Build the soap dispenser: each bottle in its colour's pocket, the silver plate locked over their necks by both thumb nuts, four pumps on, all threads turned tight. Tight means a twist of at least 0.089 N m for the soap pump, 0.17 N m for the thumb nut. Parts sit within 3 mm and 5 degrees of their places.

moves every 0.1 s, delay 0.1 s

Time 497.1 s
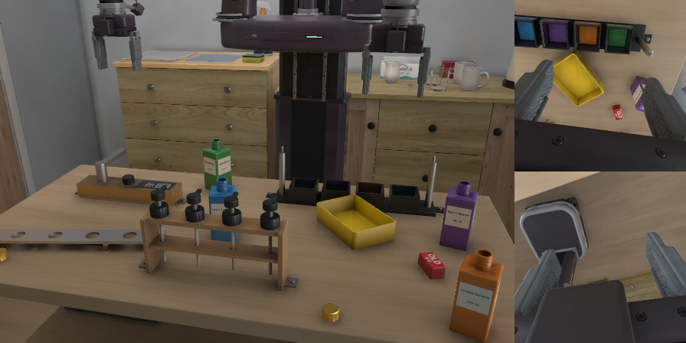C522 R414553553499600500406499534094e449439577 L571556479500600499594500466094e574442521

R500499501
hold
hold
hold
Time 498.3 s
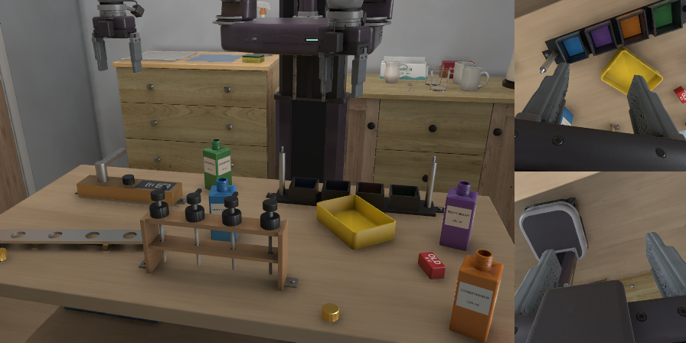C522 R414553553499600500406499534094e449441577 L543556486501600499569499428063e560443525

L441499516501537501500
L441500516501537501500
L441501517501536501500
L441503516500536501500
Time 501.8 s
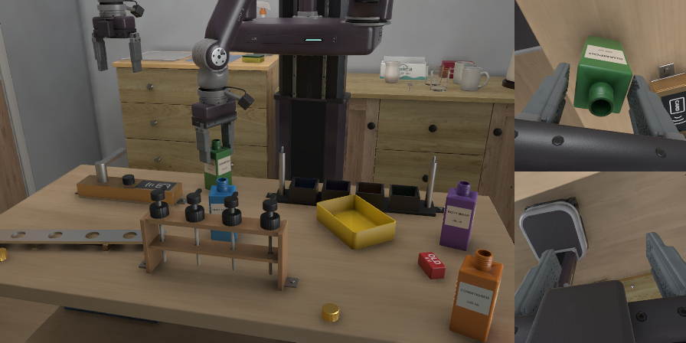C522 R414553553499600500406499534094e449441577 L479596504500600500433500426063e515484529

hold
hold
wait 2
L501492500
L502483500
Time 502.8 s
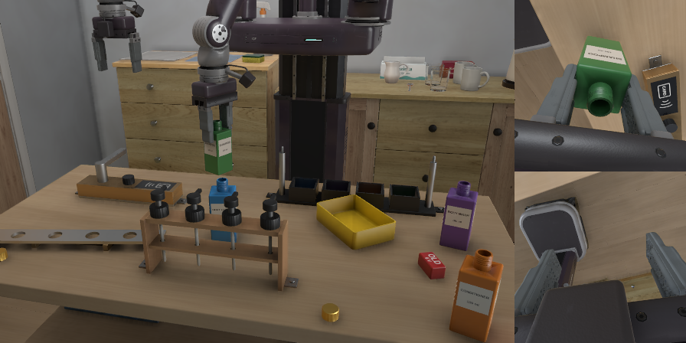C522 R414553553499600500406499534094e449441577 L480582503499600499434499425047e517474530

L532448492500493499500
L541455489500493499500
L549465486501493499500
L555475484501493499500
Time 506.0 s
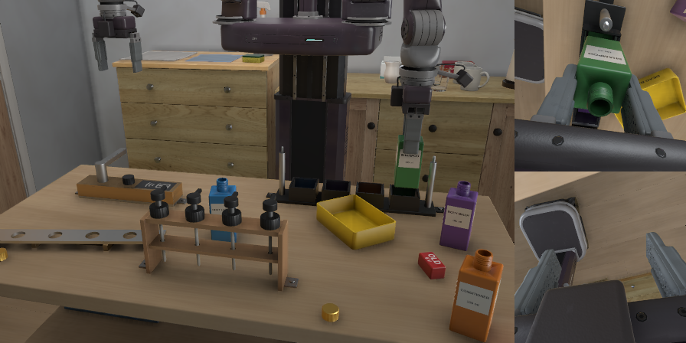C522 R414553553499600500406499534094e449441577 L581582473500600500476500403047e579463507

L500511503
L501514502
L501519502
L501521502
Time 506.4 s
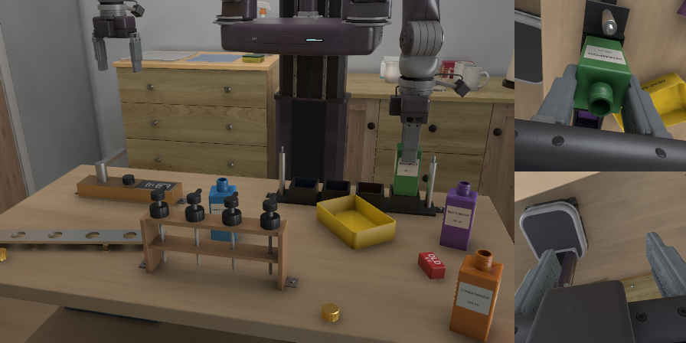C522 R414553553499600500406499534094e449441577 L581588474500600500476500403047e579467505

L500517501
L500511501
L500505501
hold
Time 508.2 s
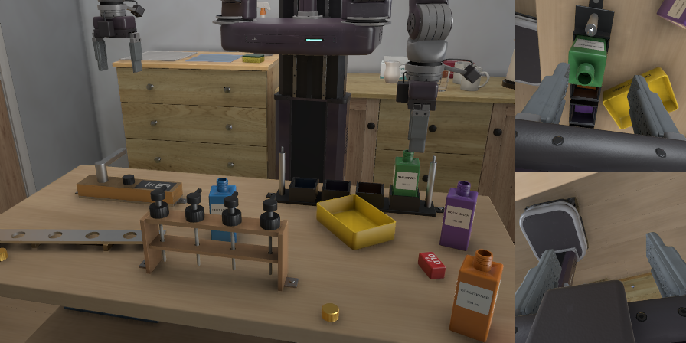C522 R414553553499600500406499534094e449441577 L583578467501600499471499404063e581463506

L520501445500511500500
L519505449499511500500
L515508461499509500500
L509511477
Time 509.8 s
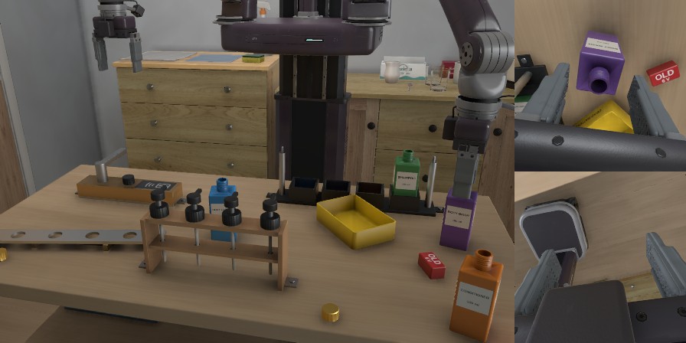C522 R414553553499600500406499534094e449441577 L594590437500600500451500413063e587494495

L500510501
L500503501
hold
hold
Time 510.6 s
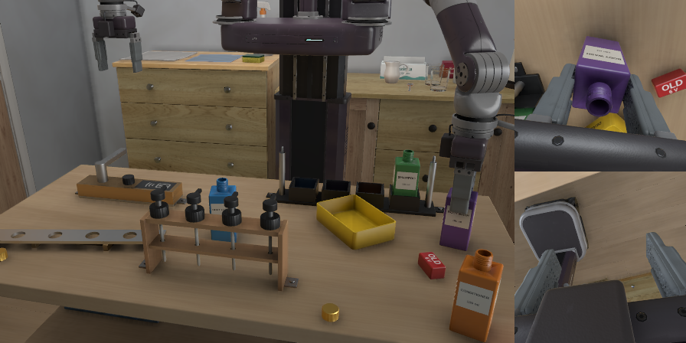C522 R414553552499600500406499534094e449441577 L594596437501600499451500413047e587499494

hold
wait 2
L500491501
L500481502
L498464504500499500500
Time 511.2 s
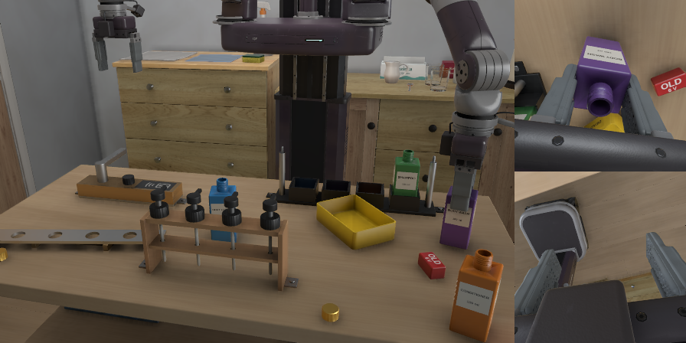C522 R414553552499600500406499534094e449441577 L594594437501600499451499413048e587498494

L494451507500498500500
L486443514500496500500
L477445523501494500500
L468453532501494501500
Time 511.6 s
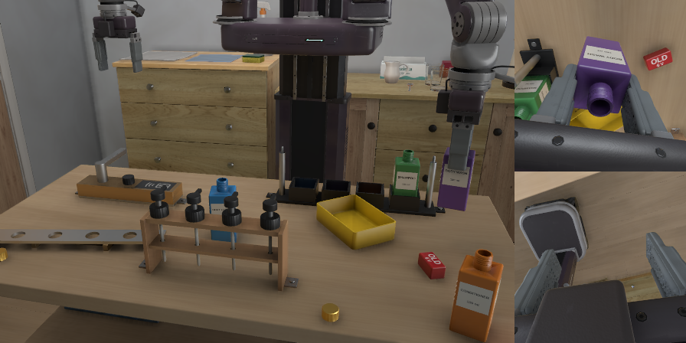C522 R414553552499600500406499534094e449441577 L590574441501600498455499411048e585480497

L461464538501494501500
L456475543501494500500
Re500501499 L454485546501493500500e474466522
L453494547501493500500
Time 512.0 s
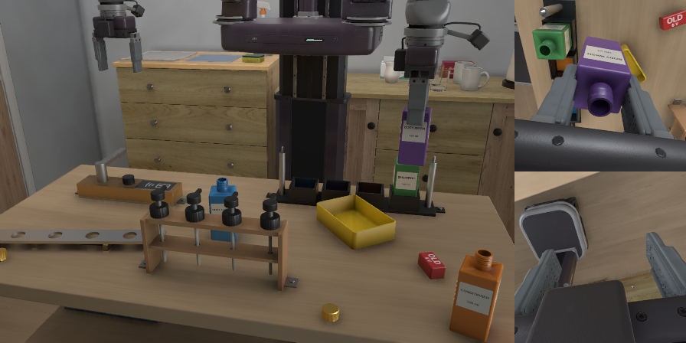C522 R414553553499600500406499534094e449441577 L573561456501600498463498407048e576458508

L453501546501494501500
L454512545501494501500
L457522542501494501500
L468535532501495501500
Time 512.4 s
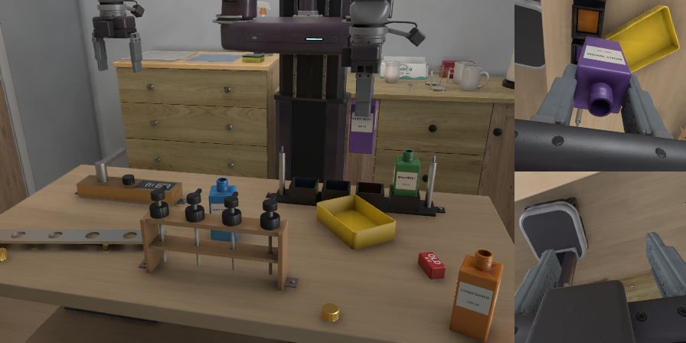C522 R414553553499600500406499534094e449441577 L554563475501600498472499404048e564450516

L480545522501496501500
L491540511
L497527504
L500513501
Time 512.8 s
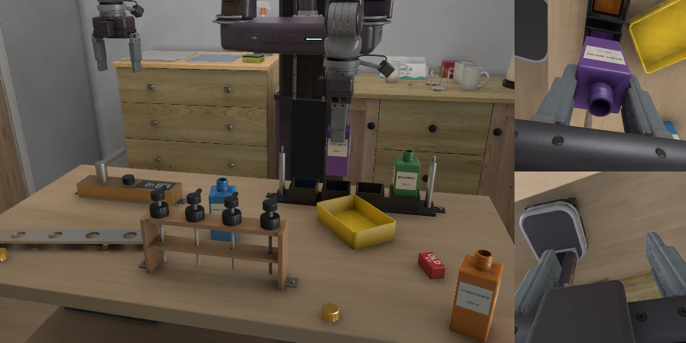C522 R414553552499600500406499534094e449441577 L546579482500600500476500403048e556459513

hold
hold
L501499501
L501500500
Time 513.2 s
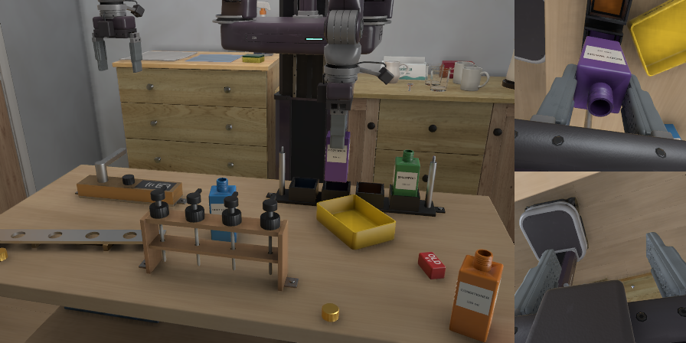C522 R414553553499600500406499534094e449441577 L546582482500600499476499403048e556462512

L501505500
L502510500
L502515501
L501518501
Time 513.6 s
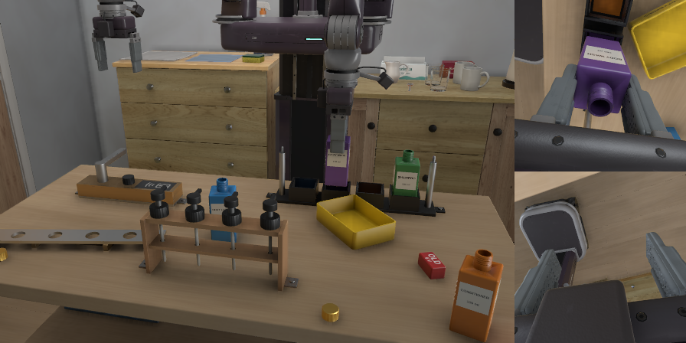C522 R414553553499600500406499534094e449441577 L546585482500600499476499403048e555463511

L501518501
L501516501
L501512501
L500508500
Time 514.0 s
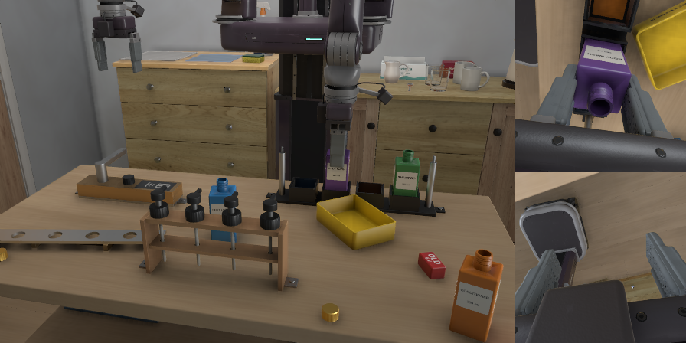C522 R414553553499600500406499534094e449441577 L546593482500600500476500403048e555470508

hold
L501500501
hold
hold
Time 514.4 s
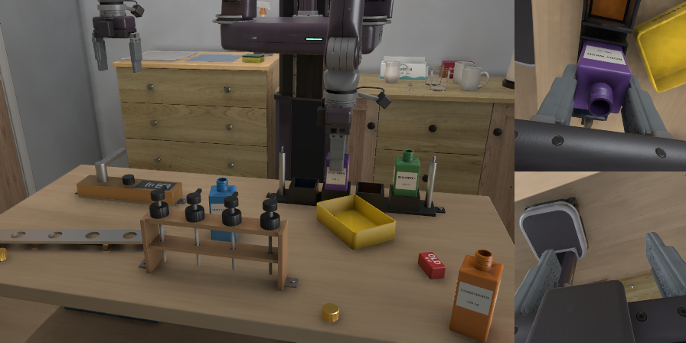C522 R414553553499600500406499534094e449441577 L546594482500600499476499403048e554472507

L501499501500499500515
hold
hold
hold
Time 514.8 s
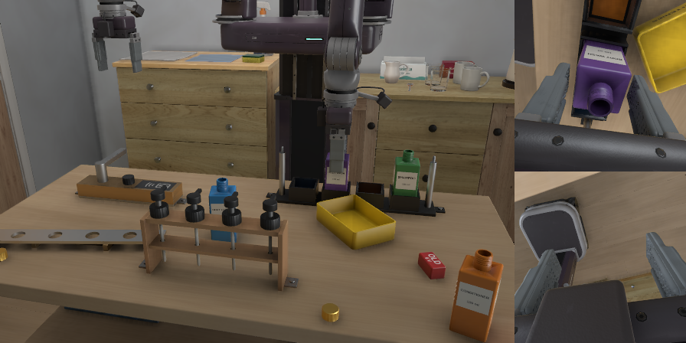C522 R414553553499600500406499534094e449441577 L546594482500600499477499403063e554472507

L501496501
L501490501
L501479500
L501465500
L502455505500501500500
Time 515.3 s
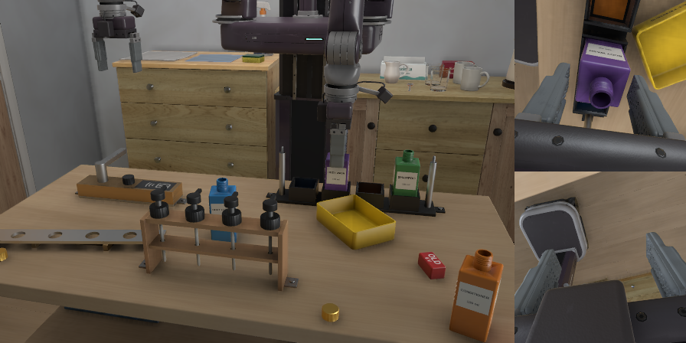C522 R414553552499600500406499534094e449441577 L546590482500600499477499403063e555468509

L503451514
L506459525500502500500
L509474535
L509488535
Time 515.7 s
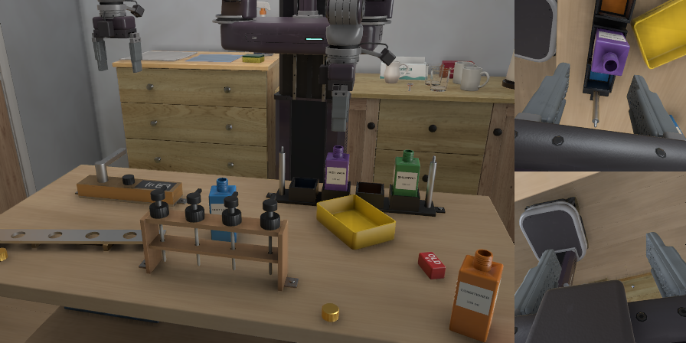C522 R414553553499600500406499534094e449441577 L547571487500600498475498403063e558452518

L507495526
L505499516
hold
hold
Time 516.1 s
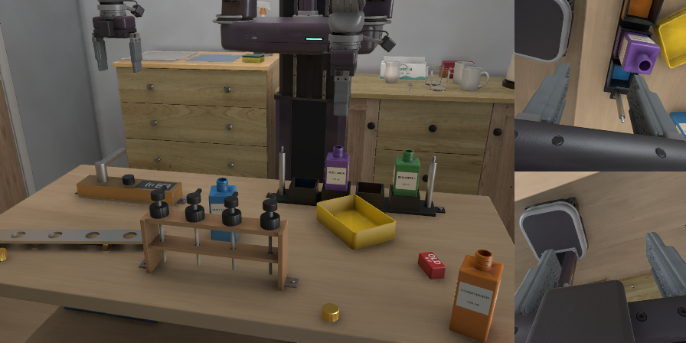C522 R414553553499600500406499534094e449441577 L550568498500600498475498403063e559447524

hold
hold
hold
hold
B500502493
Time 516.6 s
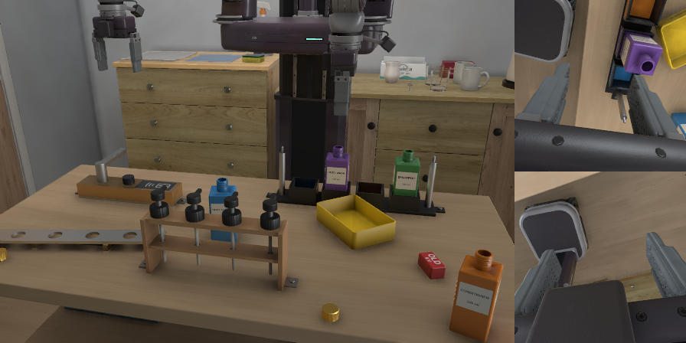C522 R414553553499600500406499534094e449441577 L550568499500600499475499403063e559446524

B500506482
L501499501 B501511468
B501515457
B502519445
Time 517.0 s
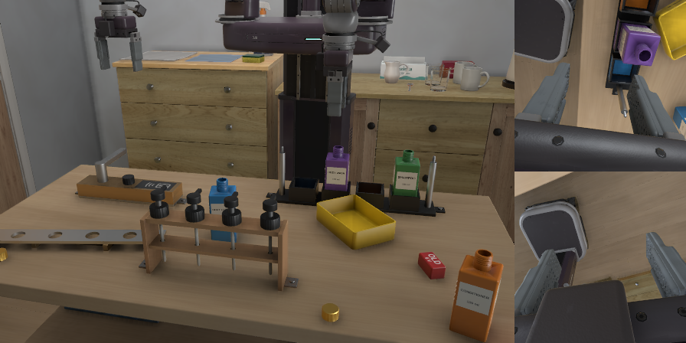C522 R414553560499600500408499540094e450441581 L545568497500600499468499405063e557446523

B502521437
B503524430
B503525425
B503526422
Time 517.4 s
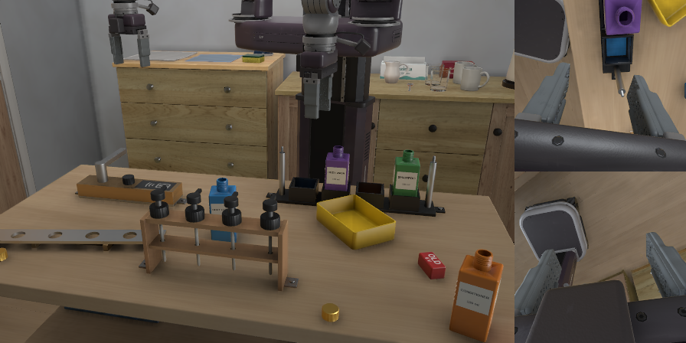C522 R416553579499600500418499557094e455441593 L534568493500600499451499413063e550446516

B503526422
B503526424
B502524429
B502521436
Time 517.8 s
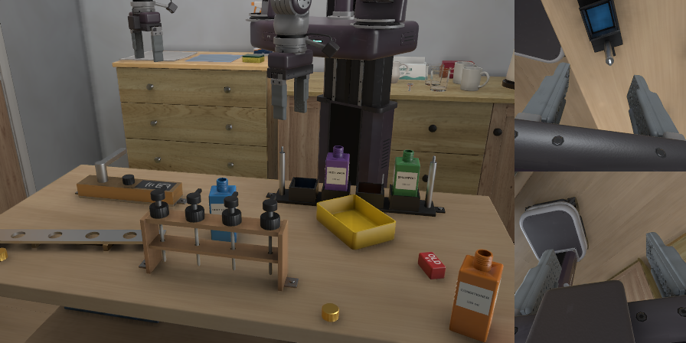C522 R424553602499600500433499574094e465441606 L519568491500600499432499426063e540446510

B502518446
B501515455
B501511467
B500507480
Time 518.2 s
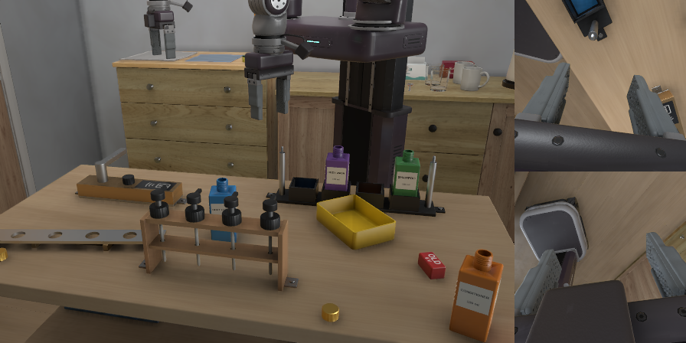C522 R432553616499600500445499583094e474441615 L508568492500600499422499437063e532446507

hold
hold
hold
hold
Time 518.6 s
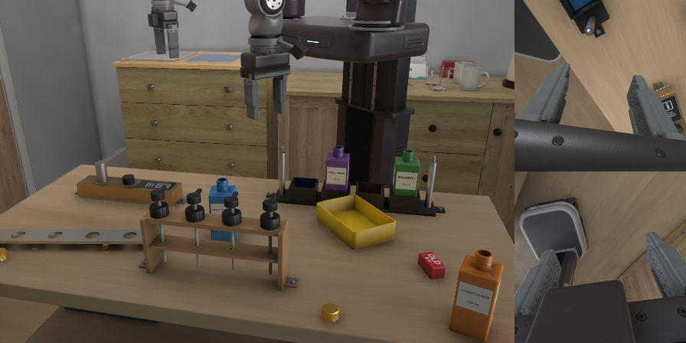C522 R433553618499600500446499584094e476441616 L507568492499600499421499439063e530446507

hold
hold
L498499493500499500500
L494499484500496500500
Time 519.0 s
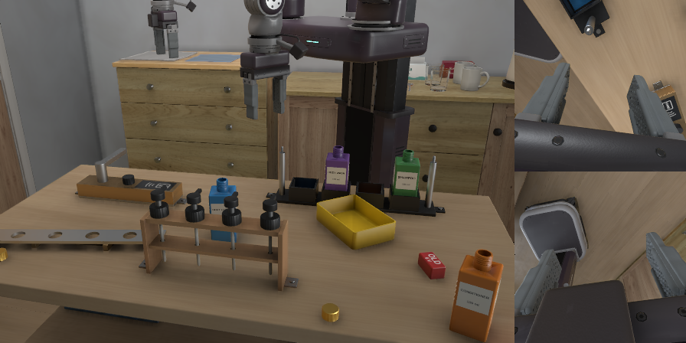C522 R433553618499600500446499584094e476441616 L507568492499600499421499439063e530446507

L487500470500487500500
L482500458500479500500
L478501450500473500500
L476502445500469501500
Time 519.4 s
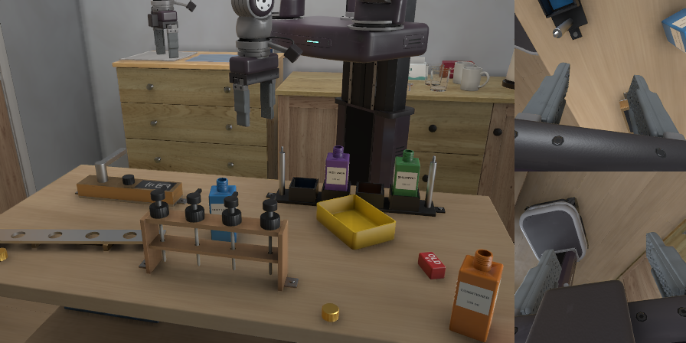C522 R433553618499600500446499584094e476441616 L501568478500600500436500423063e529450501

L476505444499468501500
L477509446499469500500
L479517452499471500500
L482524460499474501500
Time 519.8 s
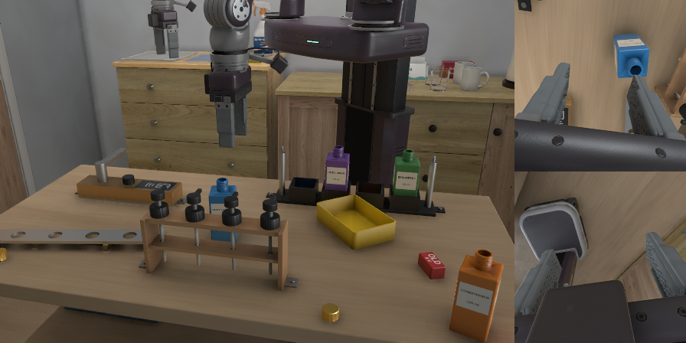C522 R433553618499600500446499584094e476441616 L490571455500600500476500403063e525461489

L489524474499483501500
L496519488499492501500
L499509497
hold
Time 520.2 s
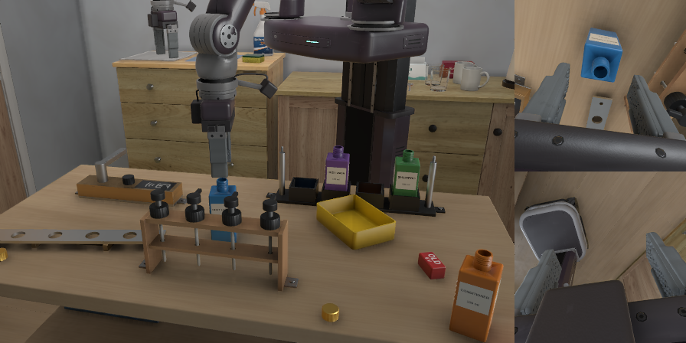C522 R433553618499600500446499584094e476441616 L486581445500600500497500400063e522475482

hold
hold
L501509500
L501519500
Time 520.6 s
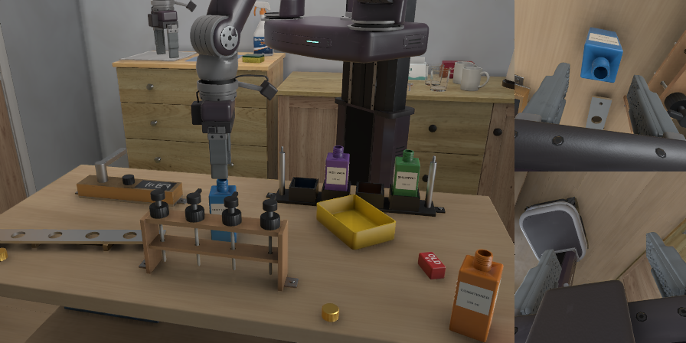C522 R433553618499600500446499584094e476441616 L486581445499600499497499400063e522475482

L501527500
L501531500
L501526500
L501516500499500500500
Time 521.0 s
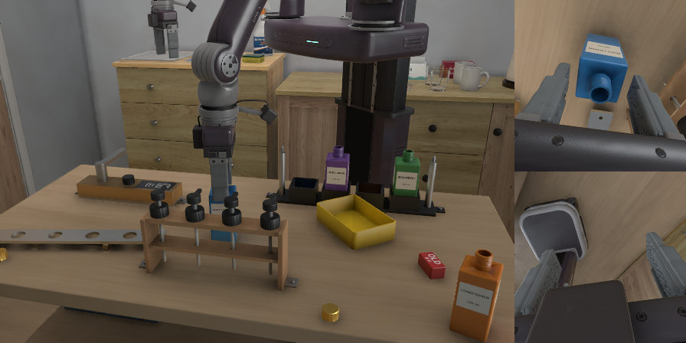C522 R433553618499600500446499584094e476441616 L486593445500600500497500400063e520484480

hold
L501501501
L501499501500500500500
hold
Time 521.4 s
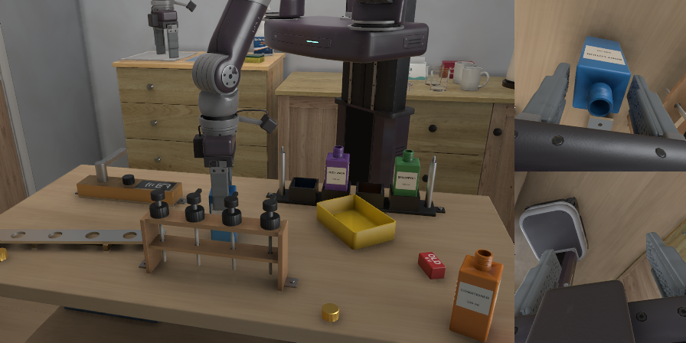C522 R433553618499600500446499584094e476441616 L486596445500600499497499400063e520487479

L501499500500500500482
hold
hold
hold
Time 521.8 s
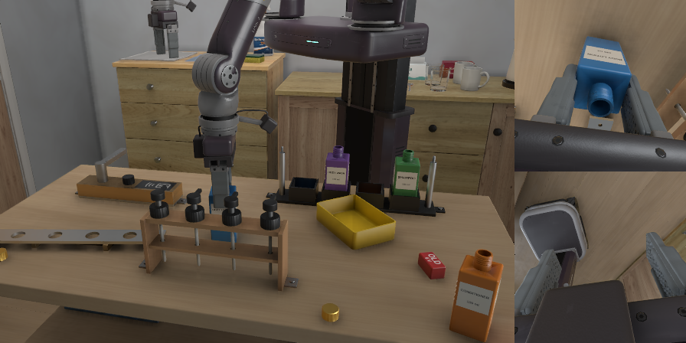C522 R433553618499600500446499584094e476441616 L486596445500600499497499400047e520487480

hold
L501499501500500500496
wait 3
L500492500
L501483500
L502468501
